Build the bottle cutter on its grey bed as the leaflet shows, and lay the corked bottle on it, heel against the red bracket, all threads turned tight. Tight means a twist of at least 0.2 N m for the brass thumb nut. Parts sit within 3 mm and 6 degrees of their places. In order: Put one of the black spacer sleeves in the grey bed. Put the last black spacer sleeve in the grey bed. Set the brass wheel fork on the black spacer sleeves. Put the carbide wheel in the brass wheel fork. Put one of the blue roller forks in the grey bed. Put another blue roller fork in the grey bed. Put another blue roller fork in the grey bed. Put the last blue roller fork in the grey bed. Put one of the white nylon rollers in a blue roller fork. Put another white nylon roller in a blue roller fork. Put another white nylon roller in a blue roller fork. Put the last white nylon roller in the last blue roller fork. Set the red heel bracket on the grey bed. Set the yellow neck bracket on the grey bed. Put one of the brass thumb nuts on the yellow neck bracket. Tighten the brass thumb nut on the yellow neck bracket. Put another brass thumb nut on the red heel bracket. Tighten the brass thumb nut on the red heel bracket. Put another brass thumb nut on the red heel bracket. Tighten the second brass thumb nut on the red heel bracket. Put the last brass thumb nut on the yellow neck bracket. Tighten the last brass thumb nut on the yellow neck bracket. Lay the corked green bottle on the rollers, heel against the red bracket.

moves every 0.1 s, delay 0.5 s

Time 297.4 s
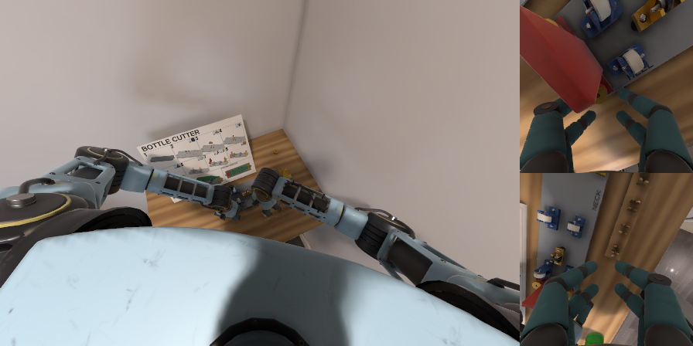C563 R505668300500600500568500427022t519481631i519519631m481519631r481481631e571605262 L468691298499600501598501480037t519523631i519470632m481477631r481523631e410587297

L507500475t499493499i500499500
L518500482t499492498
L520500490t500496499
Lt501500500
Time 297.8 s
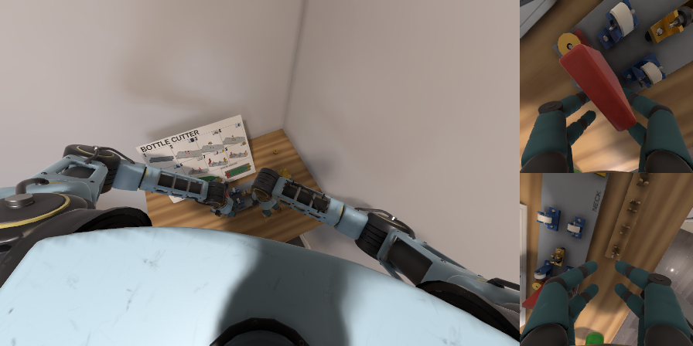C563 R505668300500600500568500427022t519481631i519519631m481519631r481481631e571605262 L462691300500600501598500479031t519525631i519478631m481477631r481523631e405585295

Lt500501500
hold
Lt500501500
hold
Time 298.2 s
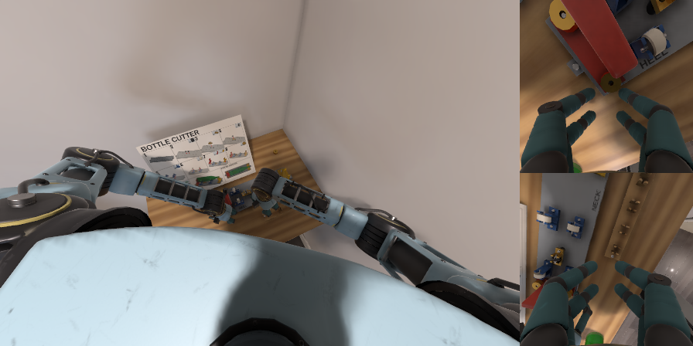C563 R505668300500600500568500427022t519481631i519519631m481519631r481481631e571605262 L463691293500600501598500479029t518523631i519477631m481477631r481523631e406586295

L502499503
L507499511
L508499519
L505499525
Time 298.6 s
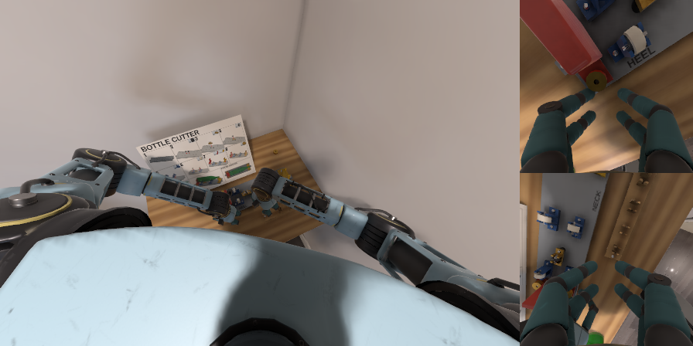C563 R505668300500600500568500426022t519481631i519519631m481519631r481481631e571605262 L466691292500600501598500479029t518523630i519477631m481477631r481523631e408588295

L498499526
L488500519i500509499
L481499507i500508499
L479499493i500502499
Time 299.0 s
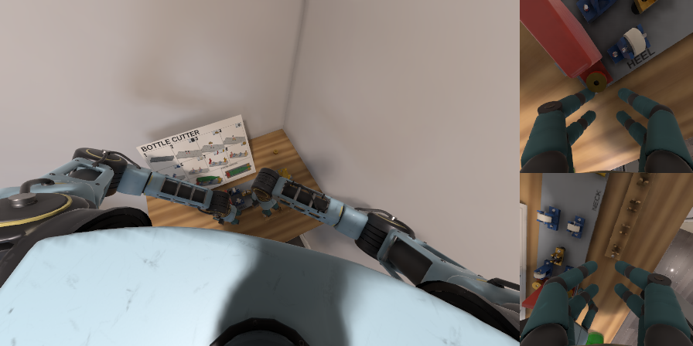C563 R505668300500600500568500426022t519481631i519519631m481519631r481481631e571605262 L467691293500600500598500479031t519523631i519476631m481477631r481523631e409588296

L484499482i500499500
L491500475500500500500i500499500
L501501473
L513501479t499492499
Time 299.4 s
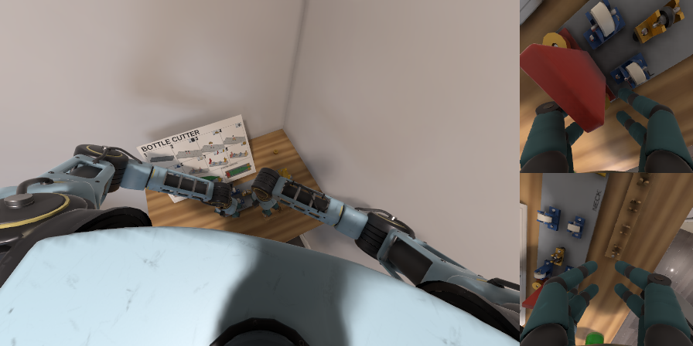C563 R505668300500600500568500426022t519481631i519519631m481519631r481481631e571605262 L466691300500600500598500479032t519523631i519475631m481477631r481523631e409586297

L522500491t499493499
L523499506t500498500
L517499517t500501500
L508499523e509497510
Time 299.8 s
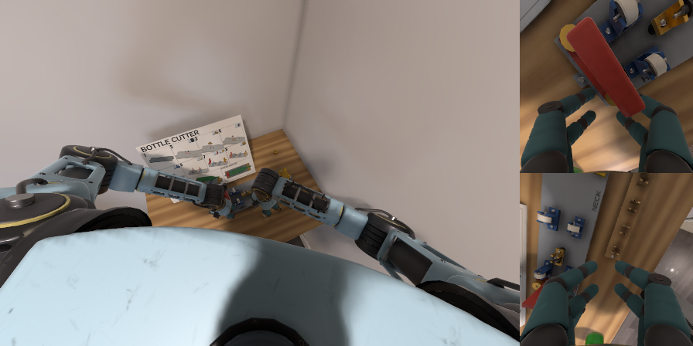C563 R505668299500600500568500427022t519481631i519519631m481519631r481481631e571605261 L461691297500600501598500479036t519529632i519477631m481477631r481523631e404585294

L499499523
L488499517i500509499
L480499506
L479499494i500502500
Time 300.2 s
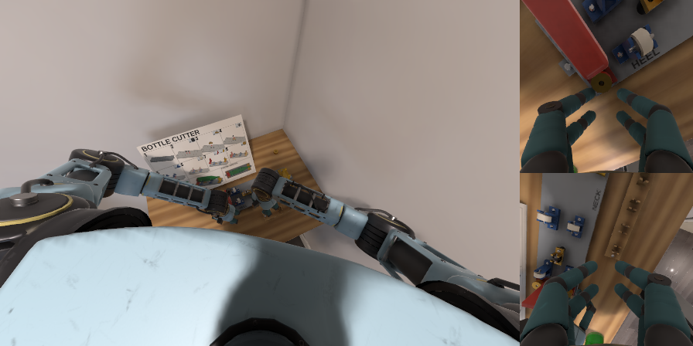C563 R505668300500600500568500427022t519481631i519519631m481519631r481481631e571605262 L466692294500600500598500479028t518521631i519477631m481477631r481523631e408588295

L484499483
L491500475i500499500
L501501473
L513501478t499492499
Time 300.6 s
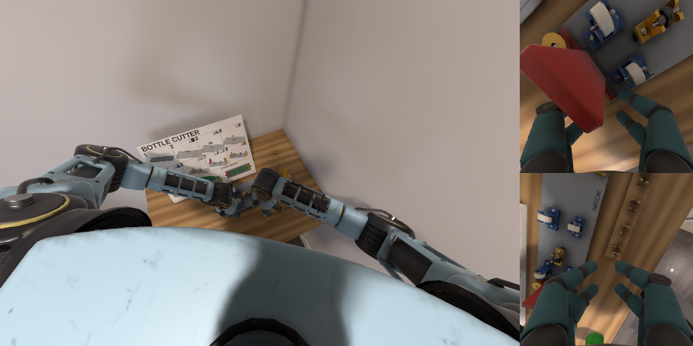C563 R505668300500600500568500426022t519481631i519519631m481519631r481481631e571605262 L466691300500600500598500479031t519523631i519476631m481477631r481523631e409586297

L522500491t500493499
L523499506t500499500
L516499517
L508499523
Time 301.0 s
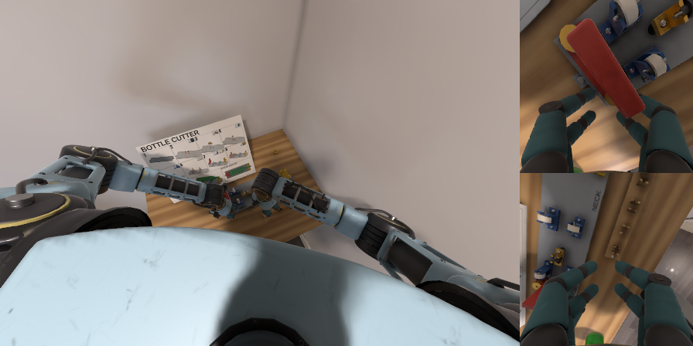C564 R505668299500600500568500427022t519481631i519519631m481519631r481481631e571605261 L461691297501600501598500479035t519529632i519478631m481477631r481523631e404585294

L498499523
L488499517i500509499
L480499506
L479499494i500502499
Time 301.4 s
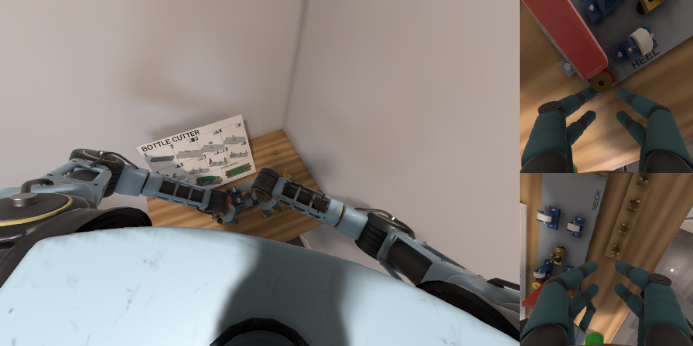C563 R505668300500600500568500426022t519481631i519519631m481519631r481481631e571605262 L466692294500600500598500479028t519521631i519477631m481477631r481523631e408588295

L484500483e489495495
L491500475i500499500
L501501473
L513500478t499492499
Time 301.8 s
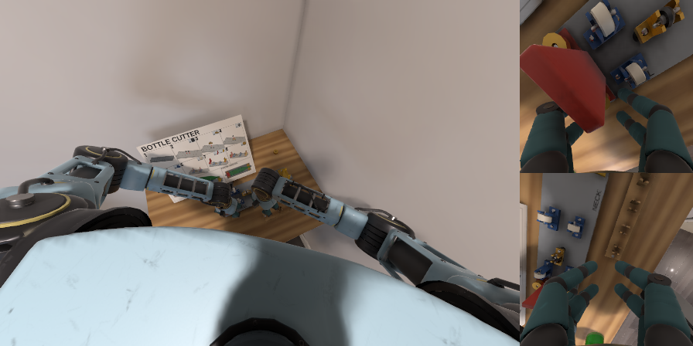C563 R505668300500600500568500426022t519481631i519519631m481519631r481481631e571605262 L466691300500600500598500479031t519523631i519475631m481477631r481523631e409587296

L522500491t500493499
L523499506t500498500
L516500517t500501500
L508499523
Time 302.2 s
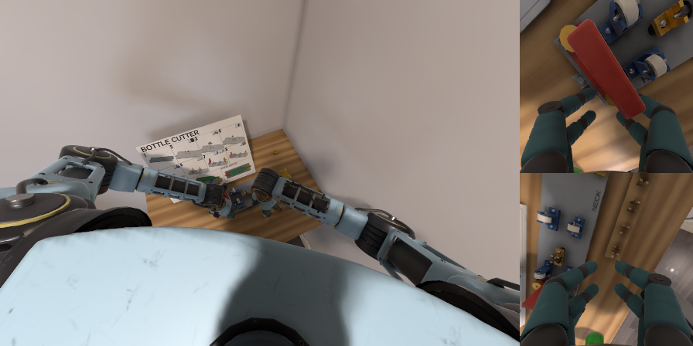C564 R505668299500600500568500427022t519481631i519519631m481519631r481481631e571605261 L461691297501600501598500479036t519529632i519478631m481477631r481523631e404585294

L498499523
L488499517i500508499
L480499506i500507499
L479499494i500502499
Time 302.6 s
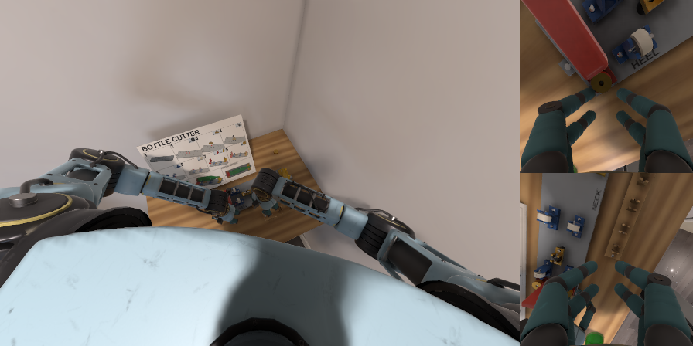C563 R505668300500600500568500427022t519481631i519519631m481519631r481481631e571605262 L466691294500600500598500479028t519521631i519477631m481477631r481523631e408588295

L484499483i500501500
L491500475i500499500
L501501473
L513501478t499492499
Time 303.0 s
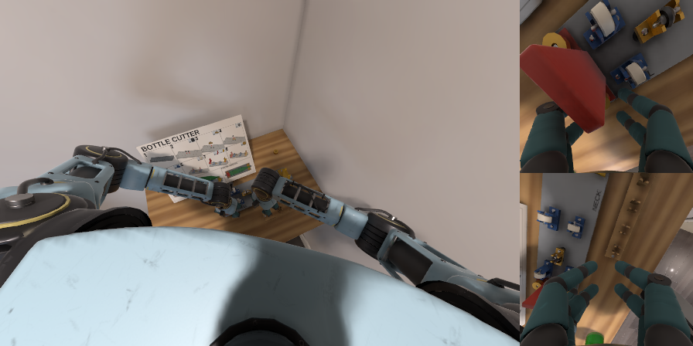C563 R505668300500600500568500426022t519481631i519519631m481519631r481481631e571605262 L466691300500600500598500479032t518523631i519475631m481477631r481523631e409587297

L520500486t500493499
Lt500498500
L510499497t500501500
hold
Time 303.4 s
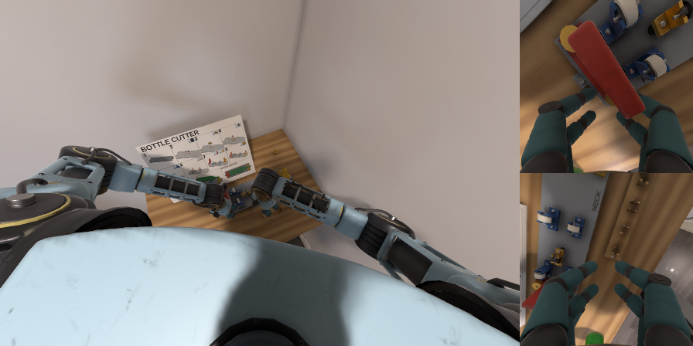C564 R505668299500600500568500427022t519481631i519519631m481519631r481481631e571605261 L461691297501600501598500479036t519529632i519478631m481477631r481523631e404585294

hold
hold
L504500507
L508500516e509498509
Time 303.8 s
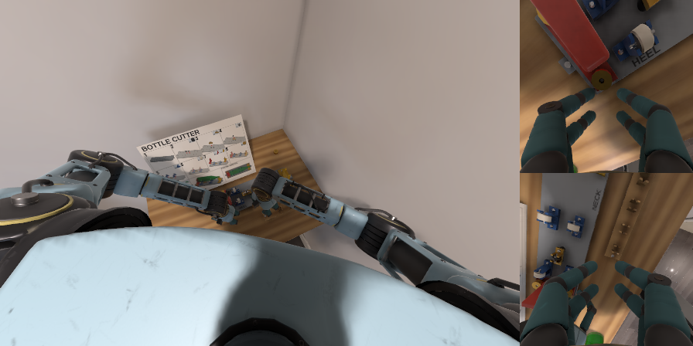C563 R505668300500600500568500427022t519481631i519519631m481519631r481481631e571605262 L466691292500600501598500479028t518521631i519477631m481477631r481523631e407588294

L507499523
L502499527
L493499522i500508499
L483499513i500509499
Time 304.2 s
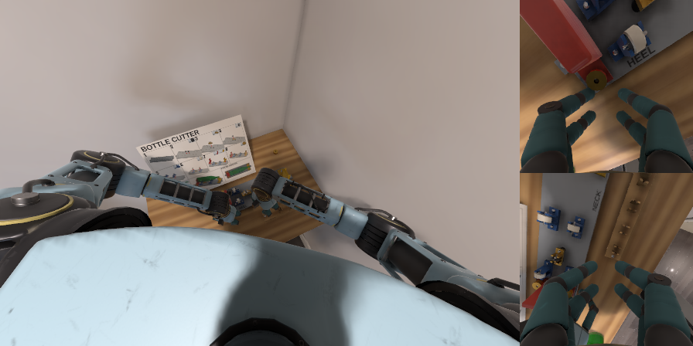C563 R505668300500600500568500427022t519481631i519519631m481519631r481481631e571605262 L466691292500600500598500479030t518523631i519477631m481477631r481523631e407588294

L479499499i500504499
L480499488i500501500
L488500478i500499500
L495500473
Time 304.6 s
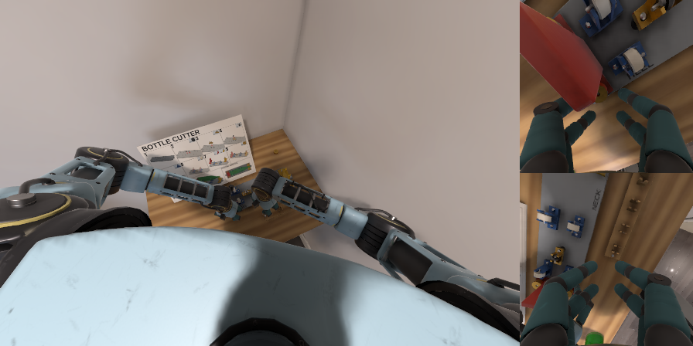C563 R505668300500600500568500427022t519481631i519519631m481519631r481481631e572605262 L468692298500600500598500480037t518523631i519470632m481477631r481523631e410587297

L507501475t499493499
L519500485t500492498
L524500499t500496499
L521499512t501500500
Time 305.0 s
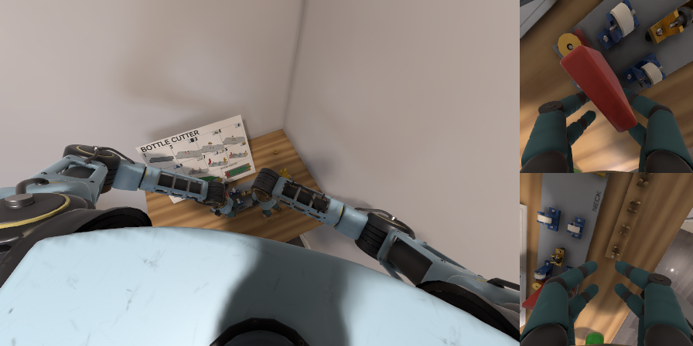C564 R505668299500600500568500427022t519481631i519519631m481519631r481481631e571605261 L462691300500600501598500479031t519525631i519478631m481477631r481523631e405585295

L512499521t500501500
L503499524t500501501
L493499520i500508499
L483499513i500509499
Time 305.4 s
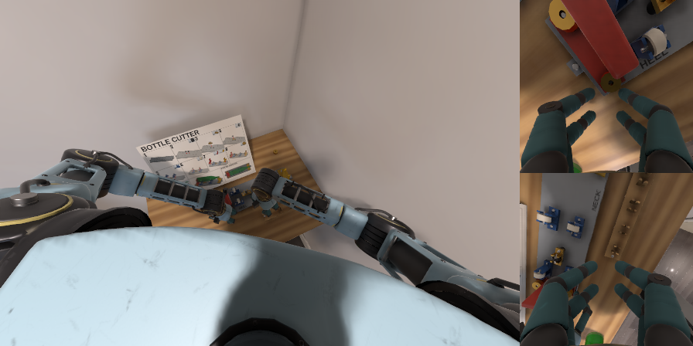C563 R505668300500600500568500427022t519481631i519519631m481519631r481481631e571605262 L463692293500600501598500479029t518523631i519477631m481477631r481523631e406587294

L479499500i500504499
L480499488i500501500
L488500478i500499500e491497495
L495500473
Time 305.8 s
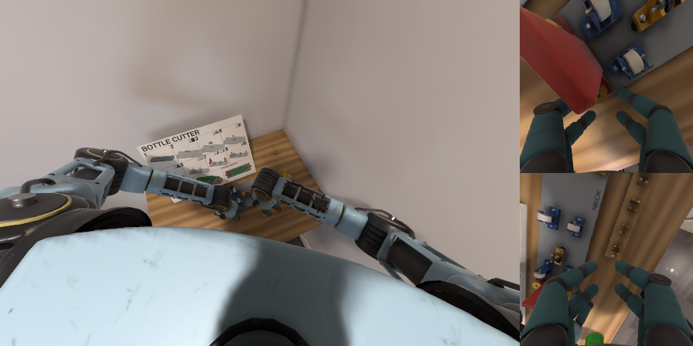C563 R505668300500600500568500426022t519481631i519519631m481519631r481481631e571605262 L468692298500600500598500480036t519522631i519470632m481477631r481523631e409588296

L507500475t499493498
L518500484t499492498
L523500498
L521500512t500501500
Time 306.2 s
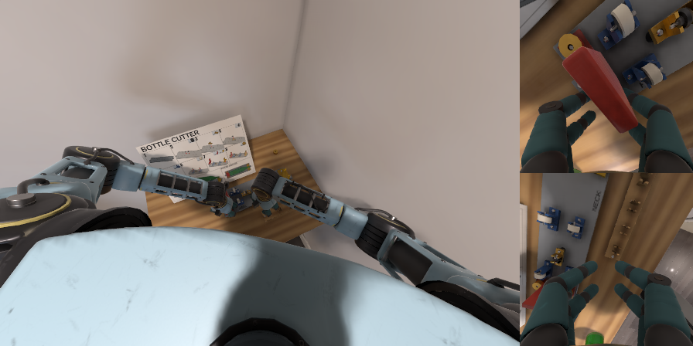C563 R505668300500600500568500427022t519481631i519519631m481519631r481481631e571605261 L462691300500600501598500479031t519525632i519478631m481477631r481523631e405585295

L512499521
L504499524
L492499518i500507499
L482499508i500509499
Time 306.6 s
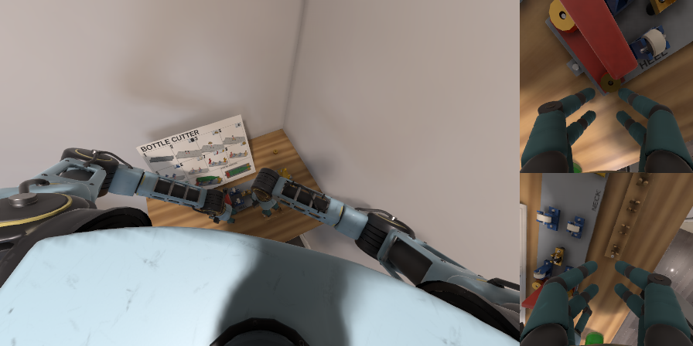C563 R505668300500600500568500427022t519481631i519519631m481519631r481481631e571605262 L463691293500600501598500479029t518522631i519477631m481477631r481523631e406586294

L479499496i500504499
L482499488i500501500
L490500483i500499500
L496501479t500496499
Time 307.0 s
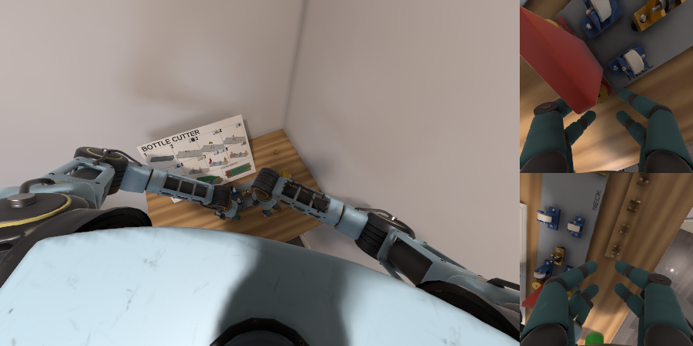C563 R505668300500600500568500427022t519481631i519519631m481519631r481481631e571605262 L468691298500600500598500480037t518523631i519471632m481477631r481523631e409587297

L507501481
L517500487t500492499
L521499498
L518499508t500499500
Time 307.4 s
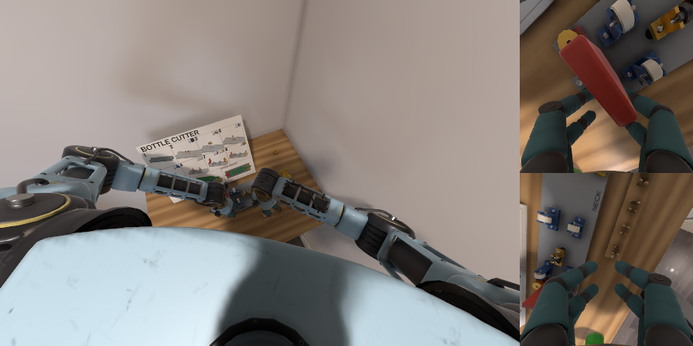C563 R505668300500600500568500427022t519481631i519519631m481519631r481481631e571605262 L462691299500600501598500479032t519526631i519478631m481477631r481523631e405585295

L511499515t500502500
L504499517
L493499515i500506499
L483499510i500508499
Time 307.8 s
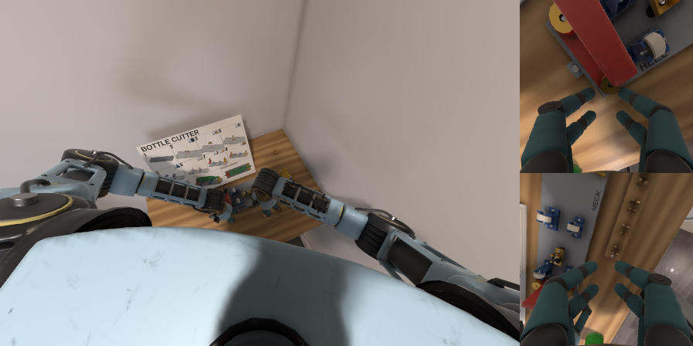C563 R505668300500600500568500427022t519481631i519519631m481519631r481481631e571605262 L463691294500600500598500479030t519523631i519477631m481477631r481523631e405587294

L480499501
L483499492i500502500e489492497
L490500484i500499500
L496500480t499496500i500499500
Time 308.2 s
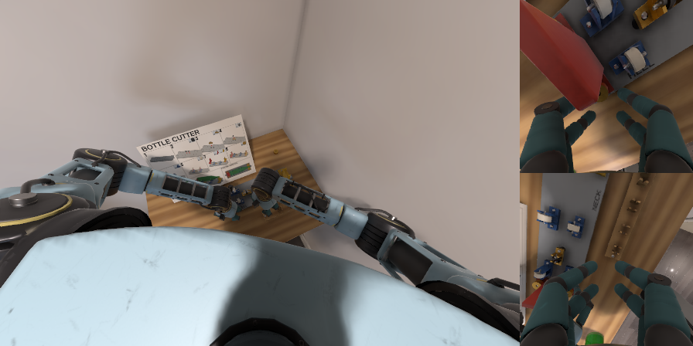C563 R505668300500600500568500427022t519481631i519519631m481519631r481481631e571605262 L467691297500600500598500480035t519523631i519471632m481477631r481523631e409588296

L507501481t499493499
L517500486t499492499
L518500492
L513499496t500500501
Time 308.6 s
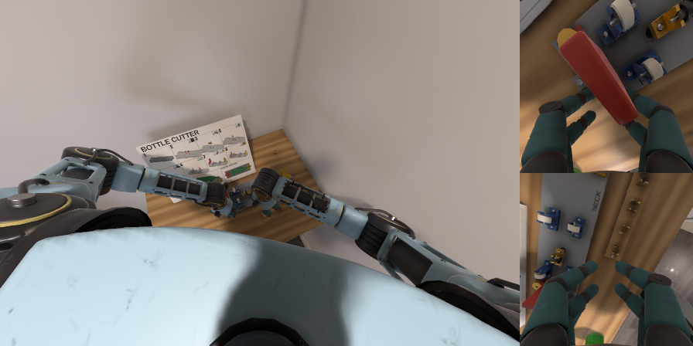C563 R505668300500600500568500426022t519481631i519519631m481519631r481481631e571605262 L462691299500600501598500479033t519527631i519478631m481477631r481523631e405585294

Lt500502500
hold
hold
hold
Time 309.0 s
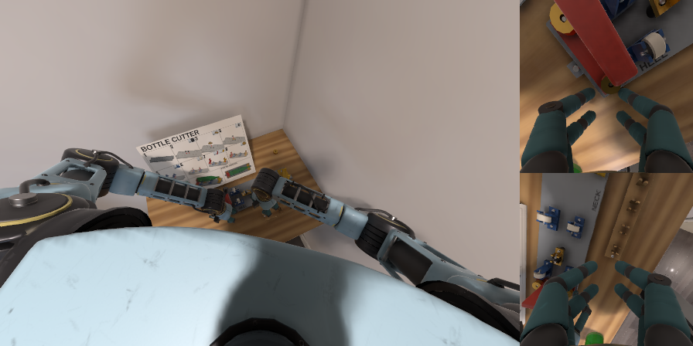C563 R505668300500600500568500427022t519481631i519519631m481519631r481481631e571605262 L463691294500600501598500479029t518522631i519477631m481477631r481523631e406586294

L504500505
L507500511
L506500516
L502499519i500504499
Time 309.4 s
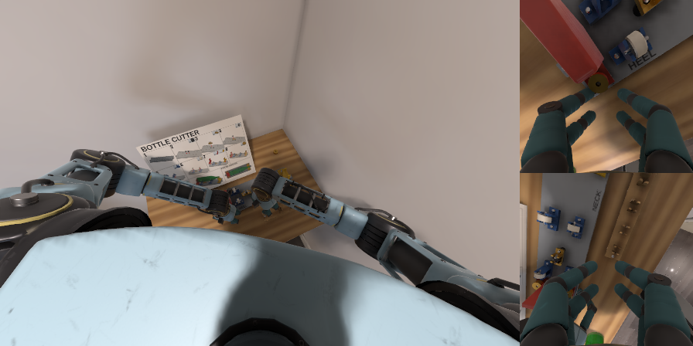C563 R505668300500600500568500426022t519481631i519519631m481519631r481481631e571605262 L466691293500600500598500479030t518523631i519476631m481477631r481523631e407588294

L492499516i500508499
L483499511i500509498
L480499501i500507499
L483499492i500501500
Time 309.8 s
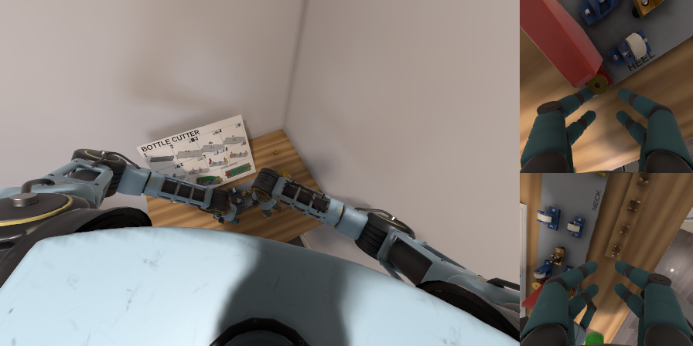C563 R505668300500600500568500427022t519481631i519519631m481519631r481481631e571605262 L467691294500600500598500479033t518523631i519474631m481477631r481523631e408588295

L490500484i500498500
L496501479
L507501481t500493499i500498500
L517500487t500492499
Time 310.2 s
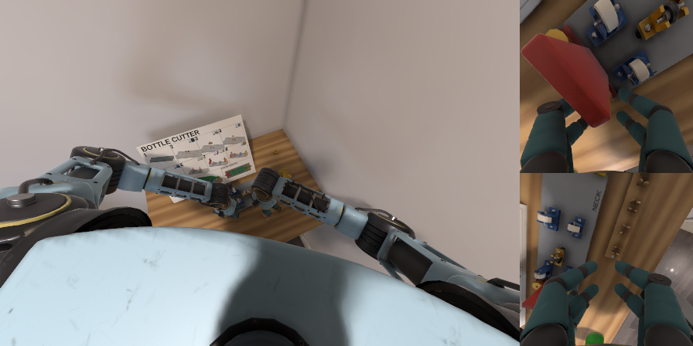C564 R505668300500600500568500426022t519481631i519519631m481519631r481481631e571605262 L465691299500600500598500479030t518523631i519477631m481477631r481523631e407586295

L521499498
L518499508t500500501
L511499515t500502500
L504499517t500502500i500502500
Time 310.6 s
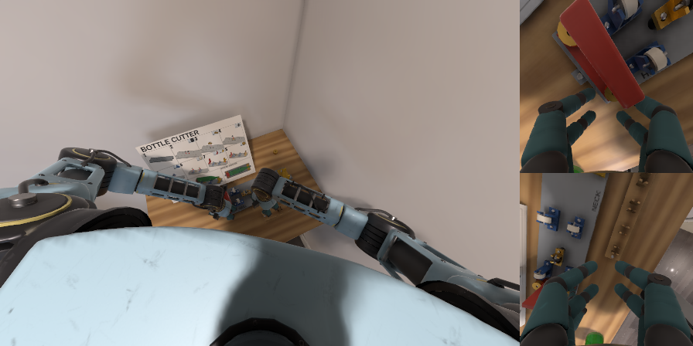C563 R505668300500600500568500427022t519481631i519519631m481519631r481481631e571605262 L461691296500600501598500479035t518528632i519478631m481477631r481523631e404585294

L493499515i500506499
L483499510i500508499e490489501
L479500501
L483499492i500502500
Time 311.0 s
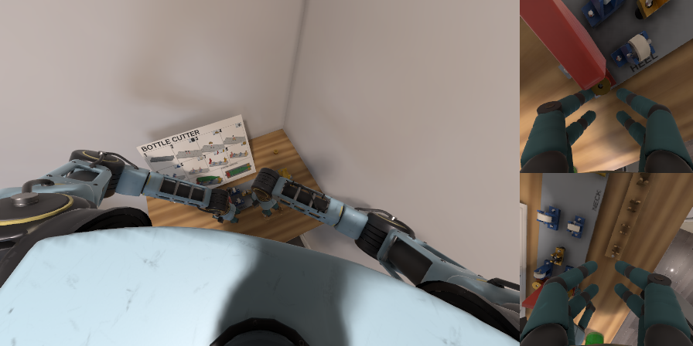C563 R505668300500600500568500426022t519481631i519519631m481519631r481481631e571605262 L466691294500600500598500479030t518521631i519475631m481477631r481523631e408588295

L490500484i500499500
L496500479i500499500
L507501480t500493499
L517500486t500492499
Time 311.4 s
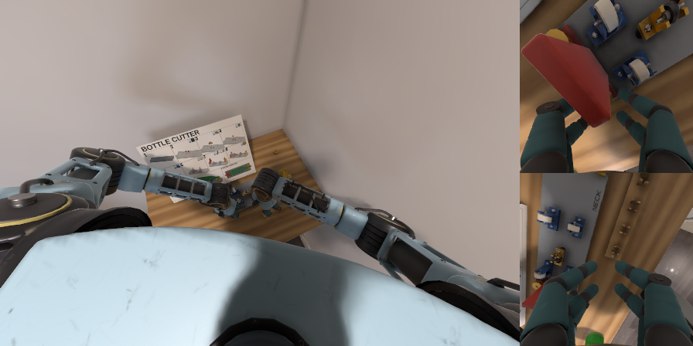C563 R505668300500600500568500426022t519481631i519519631m481519631r481481631e571605262 L465691299500600500598500479031t518523631i519476631m481477631r481523631e407587295

L521500498
L518499508t500499500
L511499515t500502500
L504499517
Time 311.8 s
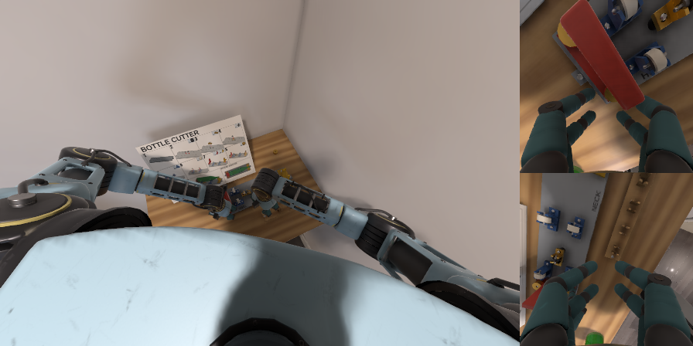C564 R505668300500600500568500427022t519481631i519519631m481519631r481481631e571605261 L461691296500600500598500479035t519528632i519477631m481477631r481523631e404585294

L493499516i500506499
L483499510i500508499
L480499501
L483499492i500501500
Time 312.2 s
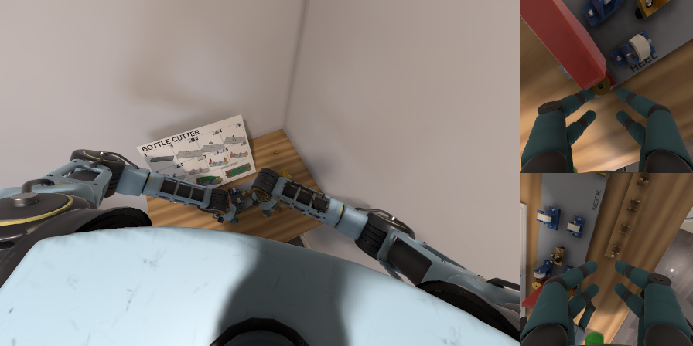C563 R505668300500600500568500426022t519481631i519519631m481519631r481481631e571605262 L466692294500600500598500479030t519521631i519475631m481477631r481523631e408588295

L490500484
L496500479
L507501479t499493499
L517500486t499492499
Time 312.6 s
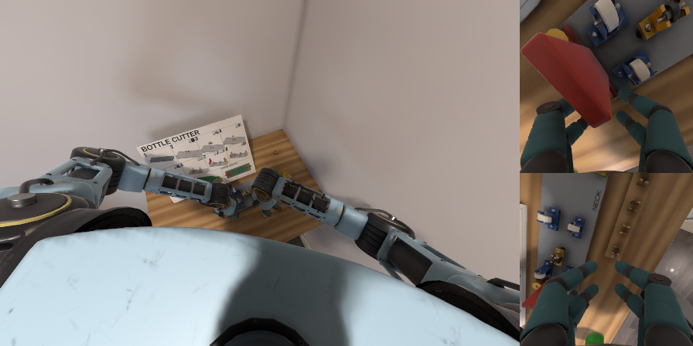C563 R505668300500600500568500426022t519481631i519519631m481519631r481481631e571605262 L465692299500600500598500479031t519523631i519476631m481477631r481523631e407587295

L521500498
L518499508t500499500e514504509
L511499515t500501500e510499509
L505499517500499500500t500502500
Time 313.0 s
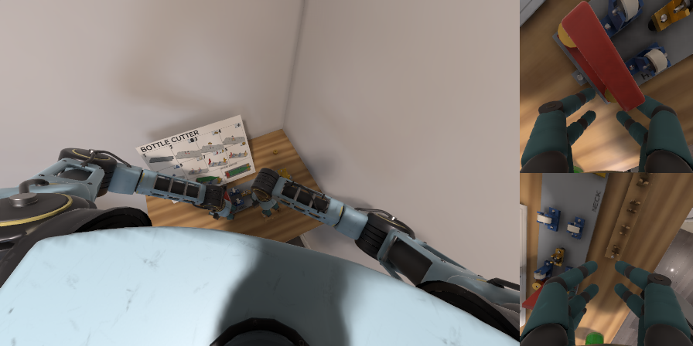C564 R505668299500600500568500426022t519481631i519519631m481519631r481481631e571605261 L461691296500600500598500479035t519529632i519478631m481477631r481523631e404586293

L498499510500496499500
L492499500500490500500i500507499
L494499495500480500500i500507498
L498499495501470500500i500506499
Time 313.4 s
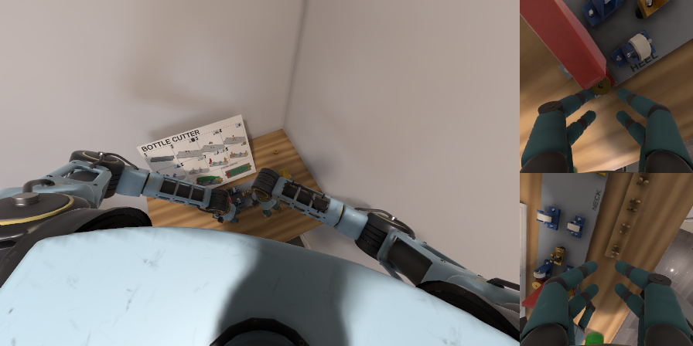C563 R505668300500600500568500426022t519481631i519519631m481519631r481481631e571605262 L466692294500600500598500479030t518521631i519475631m481477631r481523631e408588295

L503500497500464500500i500501500
L505500499500464500500i500499500
L505500500500474500500
Li500498500
